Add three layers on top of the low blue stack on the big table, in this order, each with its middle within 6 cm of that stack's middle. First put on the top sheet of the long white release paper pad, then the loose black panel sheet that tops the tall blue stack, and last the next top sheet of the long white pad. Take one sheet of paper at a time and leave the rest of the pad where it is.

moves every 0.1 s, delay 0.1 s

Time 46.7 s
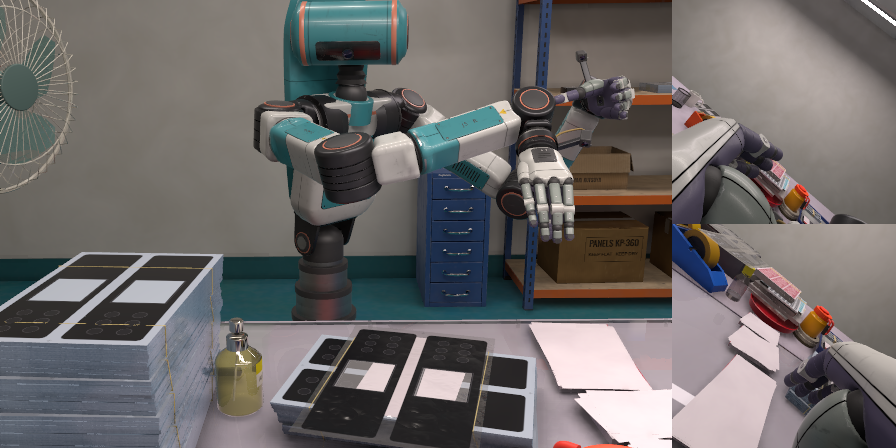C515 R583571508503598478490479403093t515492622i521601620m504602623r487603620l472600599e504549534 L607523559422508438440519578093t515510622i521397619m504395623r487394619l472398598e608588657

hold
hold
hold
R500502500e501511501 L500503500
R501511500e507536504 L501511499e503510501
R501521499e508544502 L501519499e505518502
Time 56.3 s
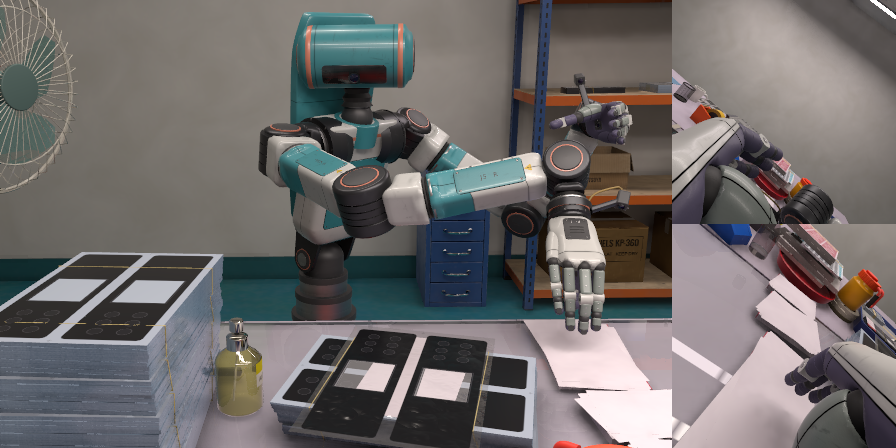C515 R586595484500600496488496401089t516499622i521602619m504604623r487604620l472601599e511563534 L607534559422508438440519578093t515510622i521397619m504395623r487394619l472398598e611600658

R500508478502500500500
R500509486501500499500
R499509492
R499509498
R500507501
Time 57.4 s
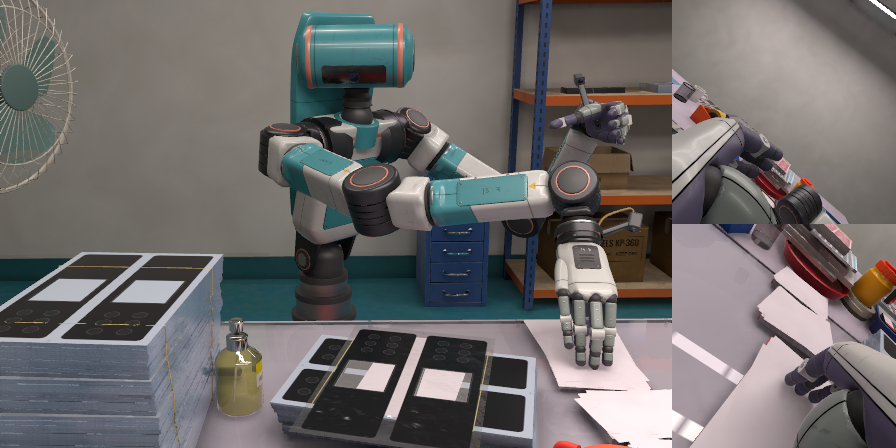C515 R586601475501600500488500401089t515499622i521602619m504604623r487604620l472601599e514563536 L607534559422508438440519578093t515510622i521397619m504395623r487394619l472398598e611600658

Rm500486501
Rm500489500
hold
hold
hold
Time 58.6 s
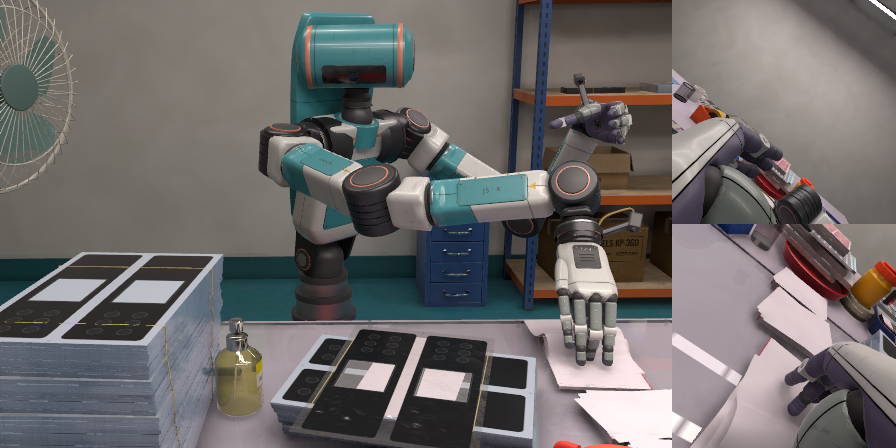C515 R586601475501600499488499401076t515499622i521602619m504577623r487604620l472601599e514563536 L607534559422508438440519578093t515510622i521397619m504395623r487394619l472398598e611600658

hold
hold
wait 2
R500502498502500500500
R499501495505500500500
R499499492508500499500
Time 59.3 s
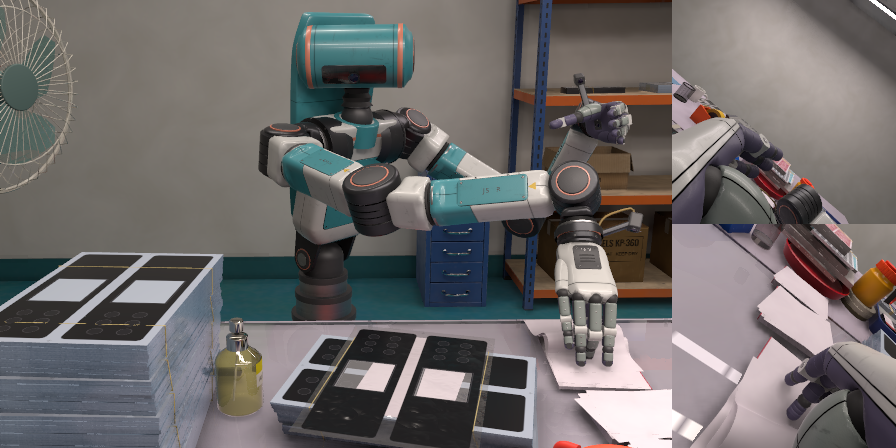C515 R586601474501600502488502401073t515499622i521602619m504571622r487604620l472601599e516562537 L607534559422508438440519578093t515510622i521397619m504395623r487394619l472398598e611600658

R499497490510500499500
R499497491509500499500
R499497496506500499500
R499493500501500500500
R500488503497500500500
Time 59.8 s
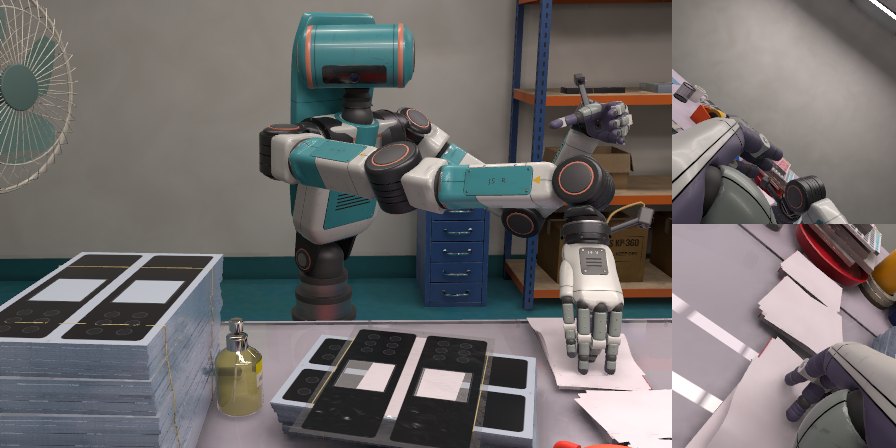C515 R586600471502599516488516402073t516499622i521602619m504571622r487604620l472601599e525555543 L607534559422508438440519578093t515510622i521397619m504395623r487394619l472398598e611599658

R500487511495500500500
R500489520493500501500
R500492526492500501500
R500494534491500501500e478512488
R500495539491500501500e483509491
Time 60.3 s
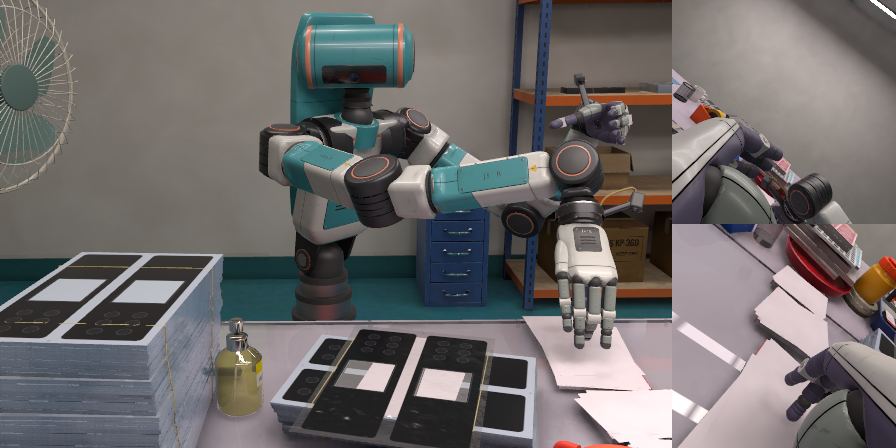C515 R586594480501600503488504401073t516499622i521602619m504572622r487604620l472601599e512562534 L607534559422508438440519578093t515510622i521397619m504395623r487394619l472398598e611599658

R500496535492500501500
R501498524495500501500
R501499512
hold
R500499501500500500500
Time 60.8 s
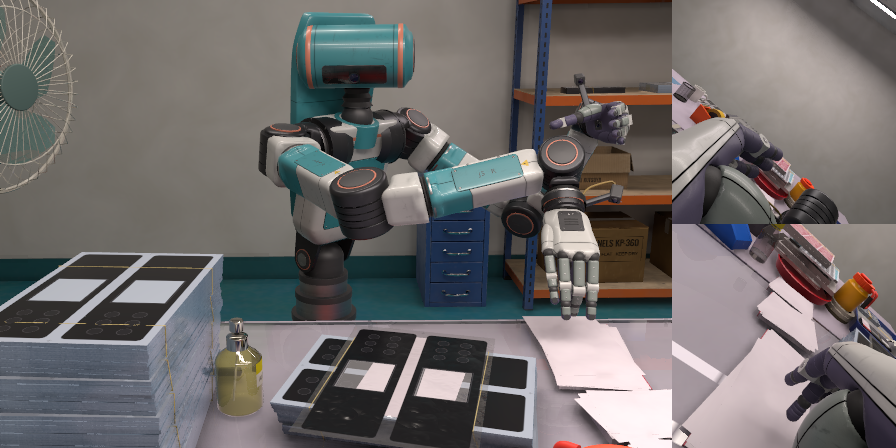C515 R587593493500600493488493401073t516499622i521602619m504572622r487604620l472601599e509564533 L607534559422508438440519578093t515510622i521397619m504395623r487394619l472398598e611599658

hold
R499499500
Rt500497500i500492502m500492501r500503498l500494503
Ri500485504m499493501r499497501l498491505
Ri501486503m500492501r498484504l496486506
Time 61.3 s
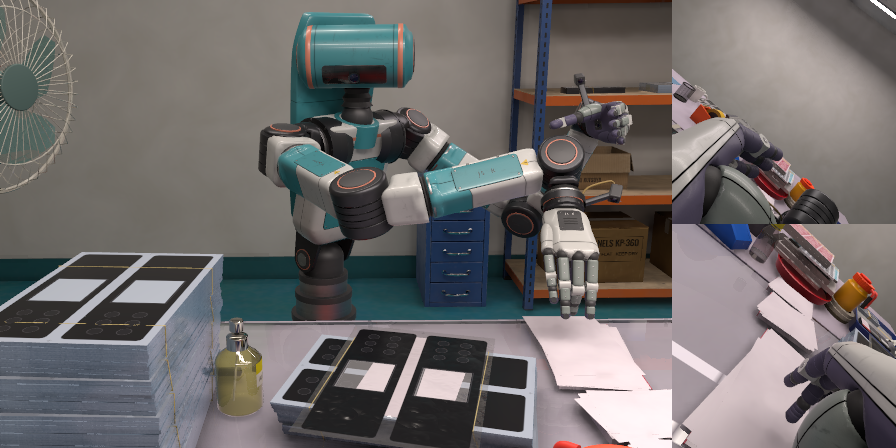C515 R586593493500600493488493401070t515498622i521598621m504568623r487606619l471598601e509564533 L607534559422508438440519578093t515510622i521397619m504395623r487394619l472398598e611599658

Ri502492502m500494500r497484504l497487505
Ri501491501r499484503l498486504
Ri500492501m500498499r501484501l501487503
Ri499491501r502484500l502487502
Ri499491500r501486499l504487501
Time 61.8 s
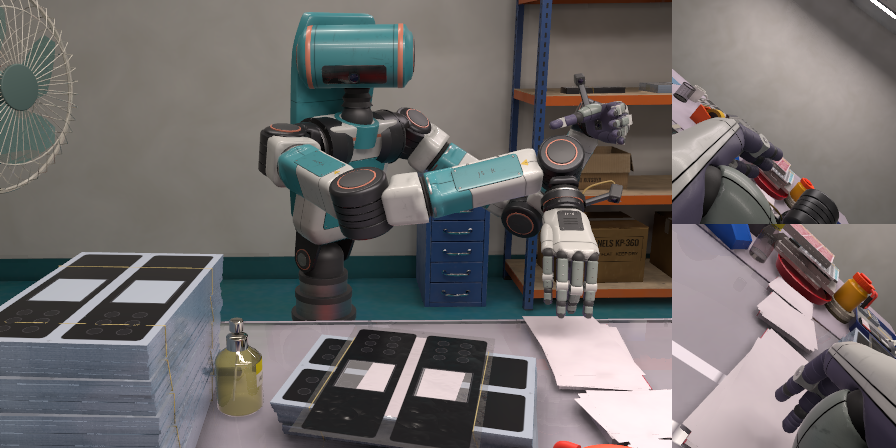C515 R586593493500600493488493401058t516497622i522580624m504560623r486578624l469574608e509564533 L607534559422508438440519578093t515510622i521397619m504395623r487394619l472398598e611600658

Ri499489500r501489499l503490500
Ri500490499r501492498
Ri500491499r501494498l501496500
Ri500492499r500496498l501498500
Ri499493499r500495498
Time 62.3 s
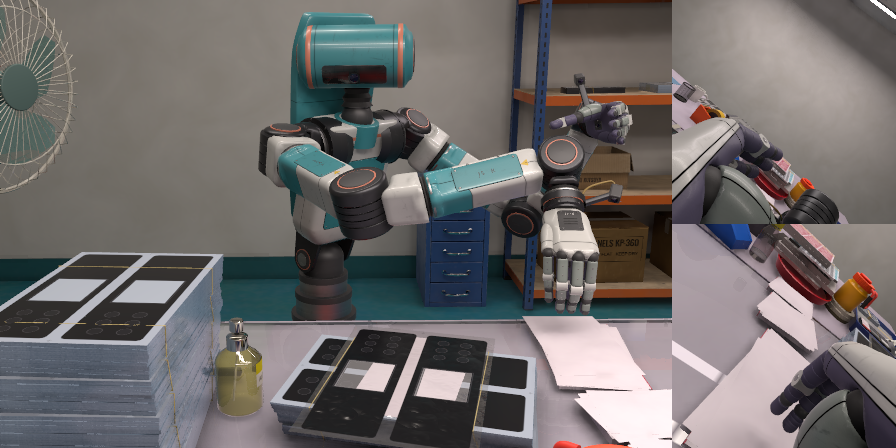C515 R586593493500600493488493401051t516496622i522564623m504560623r487564621l472563608e509564533 L607534559422508438440519578093t515510622i521397619m504395623r487394619l472398598e611600658

R500500502499500500500
R500501509494500501500i500498500l500501500
R500503516489500501500
R499504522485500502500
R499506524483500502500
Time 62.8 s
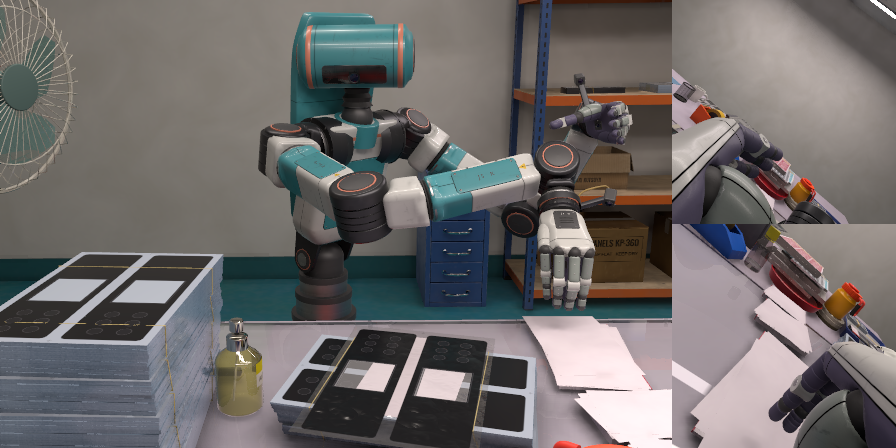C515 R586594498498598478489478403049t516496622i521560622m504560623r487561620l472563608e508567533 L607534559422508438440519578093t515510622i521397619m504395623r487394619l472398598e611600658

R500508523483500502500
R500512519483500502500
R500516513484500502500
R500518508485500502500e505508505
R500515505488500501500
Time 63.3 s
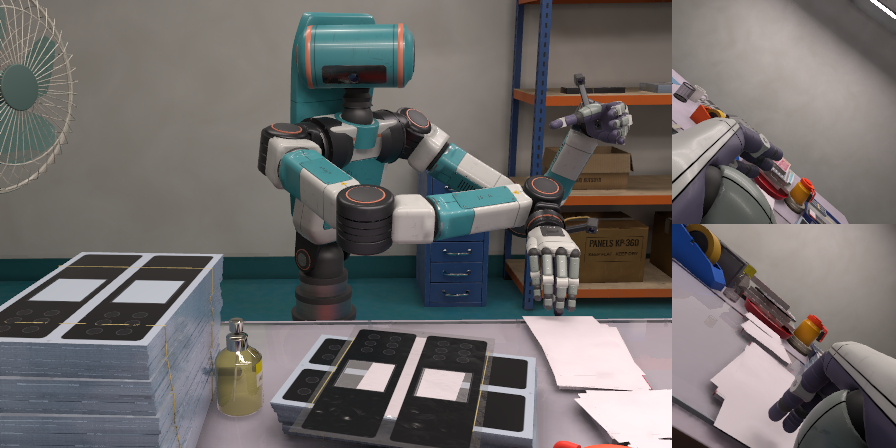C515 R586601506494586449490449415049t516496622i521560622m504560623r487561620l472563608e510572535 L607534559422508438440519578093t515510622i521397619m504395623r487394619l472398598e611599658

R500512504491500501500
R500510505490500501500
R501506507489499501500e507496503
R502499508494498501500e509476499
R500493504e508465497
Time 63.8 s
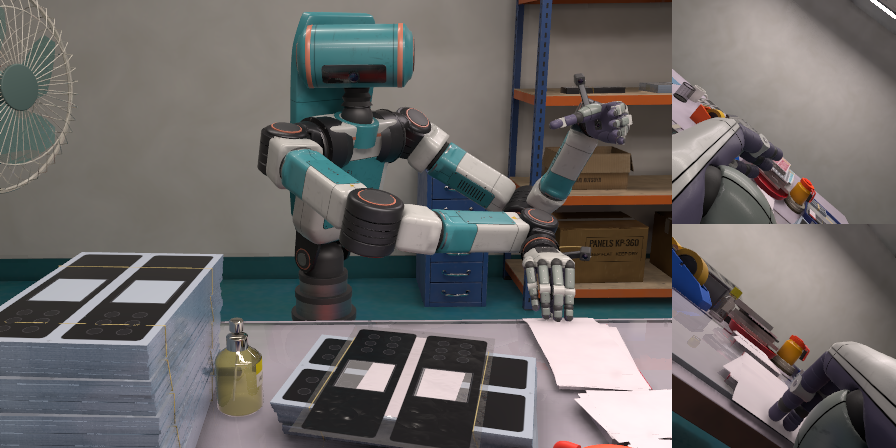C515 R587605509494576435492435425049t516496622i521560622m504561623r487561620l472563608e514570537 L607534559422508438440519578093t515510622i521397619m504395623r487394619l472398598e611599658

R498490497505501500500e502473496
R498491493509502499500e497487496
R499500495505502499500
R500506500498501500500
R501509505493499501500
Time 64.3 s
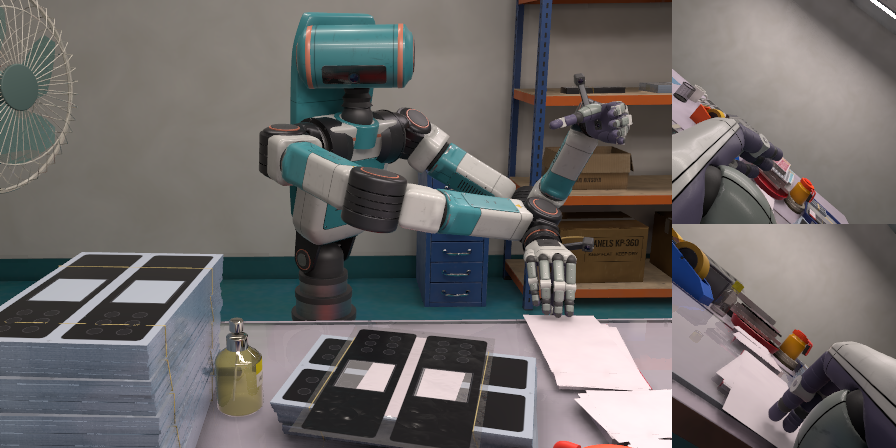C515 R586604507493579439490439421049t516496622i521560622m504560623r487561620l472563608e514564536 L607534559422508438440519578093t515510622i521397619m504395623r487394619l472398598e612600658

R501508507490498501500e507504505
R501508510487497501500e513492508
R501508512486497502500e522476513
R500508512486497502500e530468519
R500506510486498501500e533470525
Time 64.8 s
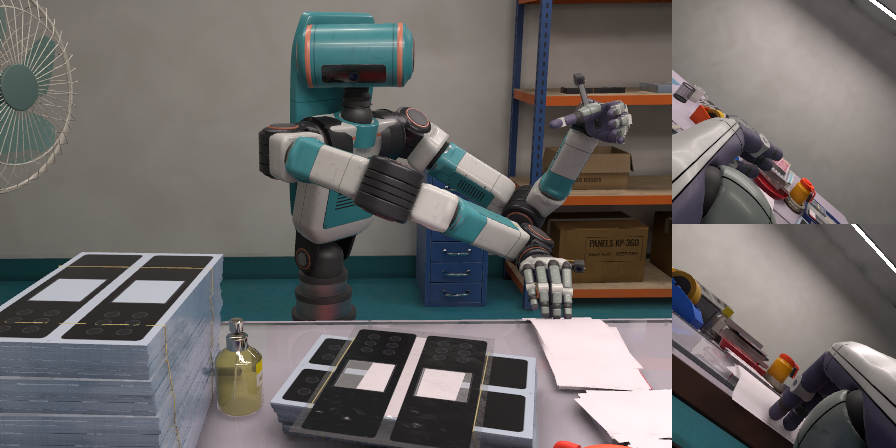C515 R587607512495562422496422438050t516496622i521561622m504563623r487561620l472563608e523556542 L607534559422508438440519578093t515510622i521397619m504395623r487394619l472398598e611600658

R500503509487498501500e529477526
R500502508490499500500e523486523
R500501504495500500500e513493514
R500499501e504499504
Re500499500
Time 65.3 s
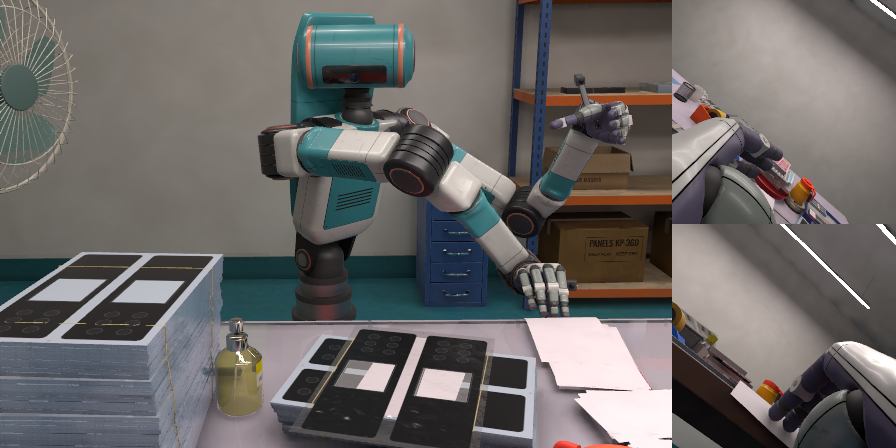C515 R587608514496550413497413450049t516496622i521560622m504561623r487561620l472563608e533550551 L607534559422508438440519578093t515510622i521397619m504395623r487394619l472398598e611600658

hold
hold
Rt501507500i500498499m500497500r500497500l500496500
Rt501513502
Rt503528502
Rt503533500i500497500
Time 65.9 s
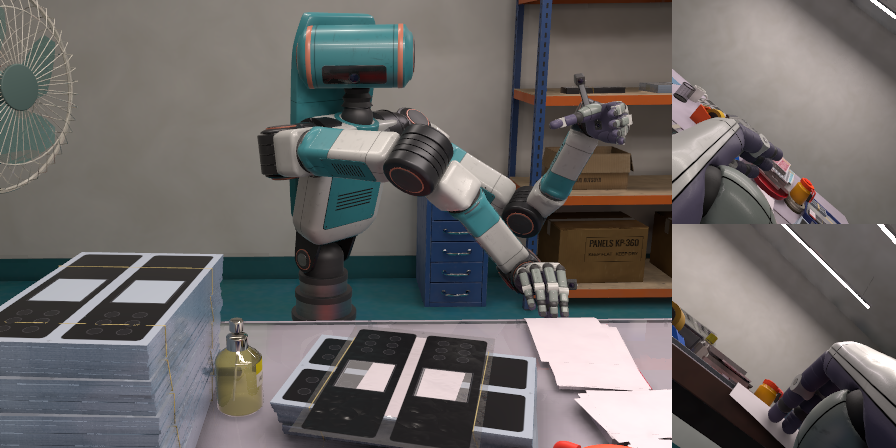C515 R587608514496550414497413450041t516502623i521558622m504558623r487559620l472560608e533549551 L607534559422508438440519578093t515510622i521397619m504395623r487394619l472398598e612600658

Rt504533497i500496499
Rt503523496i500498500
Ri500502501
hold
hold
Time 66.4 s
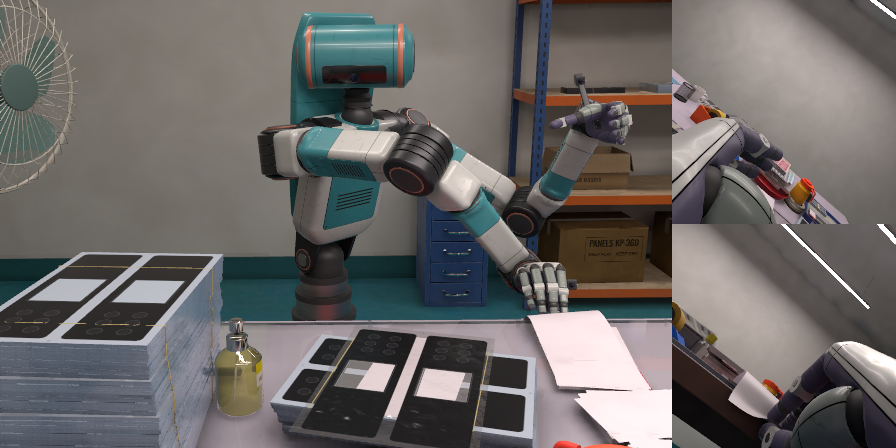C515 R587608514496550413497413450000t521543621i521558622m504557623r487558620l472560608e533549551 L607534559422508438440519578093t515510622i521397619m504395623r487394619l472398598e612600658

hold
hold
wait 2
R499494500
R499488499
R499478497t500501499
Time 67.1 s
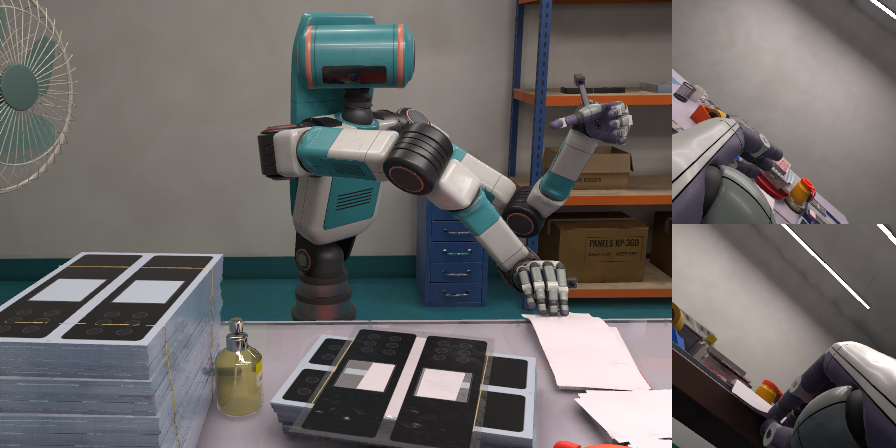C515 R587605514496550413497413450000t521544621i521558622m504557623r487558620l472560608e533548550 L607534559422508438440519578093t515510622i521397619m504395623r487394619l472398598e612600658

R500468496
R500458496e490468497
R499452495e486467495
R498448494e482468493
R498446493e482468495
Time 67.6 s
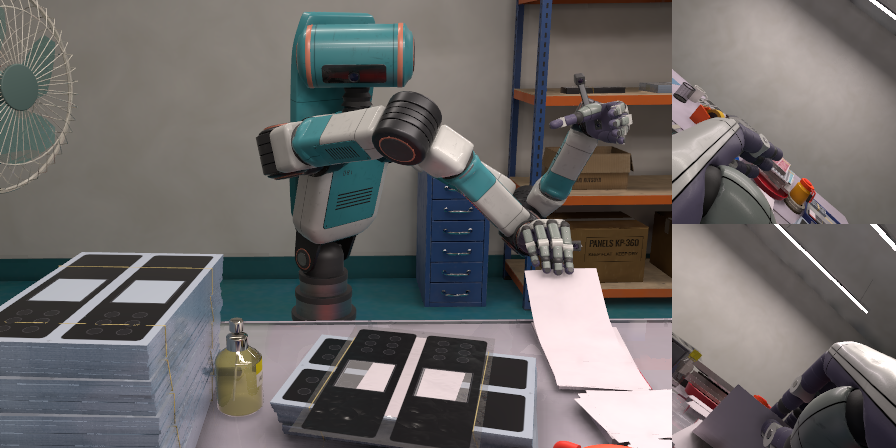C515 R587586512496550414497413450000t521544620i521558622m504557623r487558620l472560608e528535548 L607534559422508438440519578093t515510622i521397619m504395623r487394619l472398598e611599658

R499445493e481465499
R499444494e483465503
R499447494e483468504
R499451494e484474503
R499463496e488481503
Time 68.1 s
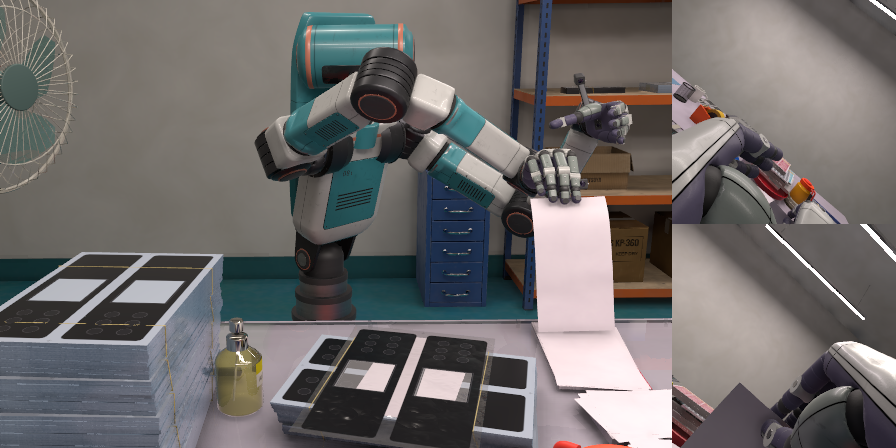C515 R586554508496550414497414450000t521544620i521558622m504557623r487558620l472560608e517515548 L607534559422508438440519578093t515510622i521397619m504395623r487394619l472398598e611599658

R499476497e492487503
R500489499
hold
R499499500
hold
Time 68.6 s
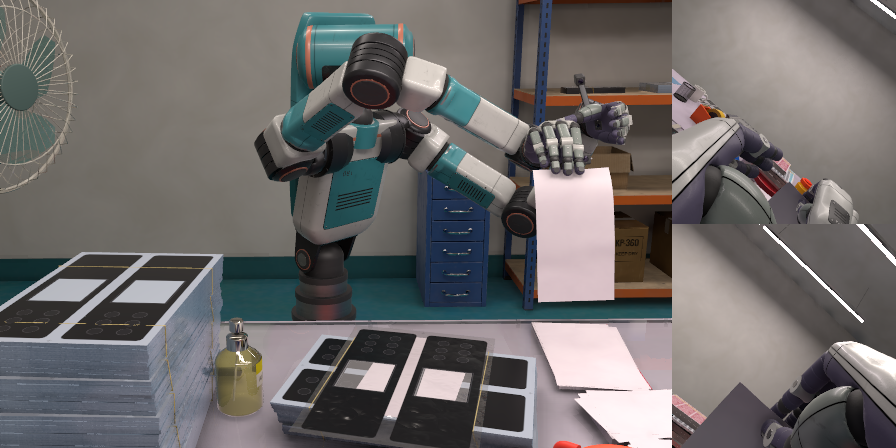C515 R586548507496550414497413450000t521544620i521558622m504557623r487558620l472560608e515511549 L607534559422508438440519578093t515510622i521397619m504395623r487394619l472398598e611600658

hold
hold
hold
R500500501
hold
